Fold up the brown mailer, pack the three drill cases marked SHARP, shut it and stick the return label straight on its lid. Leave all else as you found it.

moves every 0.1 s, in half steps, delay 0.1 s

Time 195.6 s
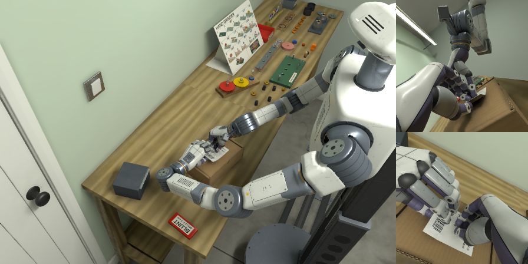C547 R523761472490599487426502568002t515538624i521555625m504554624r488556621l472559609e608728514 L515756461553559561456581460027t515477625i521435626m504435625r488435622l472432609e531713379

L452476455484498515500t501497499e474472442
L435468434487498512500t501496499e469462448
Ri500505501m499512506 L429460418492496509500t501508499i500488500m500488501r500489500l500489500e473462441
Rm499513506r499504502 L444458413t500521499i500476500m500481501r500481500l499478500
Ri499503500 L461460414499498504500t499525500i500473500m500475501r500473500l500476498
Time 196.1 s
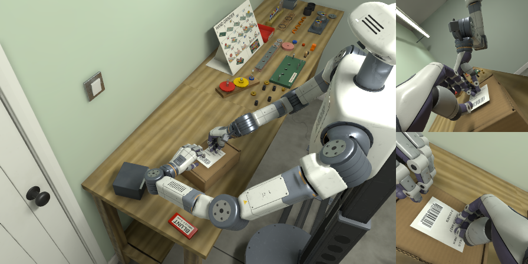C547 R522761471490599487426501567004t515538624i522559626m504554624r487557622l472559609e608728514 L504749446546569556449572452036t516479624i521428626m504429626r488429622l472425610e526707367

Ri499502500m499513506 L467460414500498506500m500482500l501485497
Ri499501500m499514506 L474470434m500489499l501494498
Ri500500501m499515507 L485486465l500497499
Ri500499500
Ri500498500m499515507
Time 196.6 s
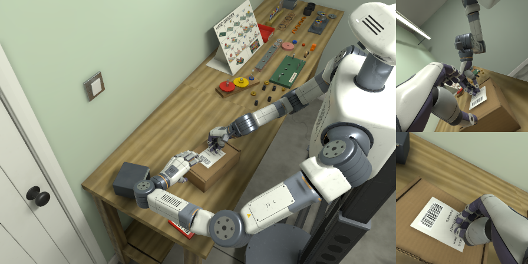C547 R522761471490599487426501567004t515538624i521560626m504554624r487557622l472559609e608728514 L498742430543571556448570452080t515501624i521406626m504406625r488405622l472405607e525703353

Ri500497500m499516507 L496502507
Ri500497499 L496502504500500500500
Ri500496499m499517507
R507518507m499518507r500504502
R507492507
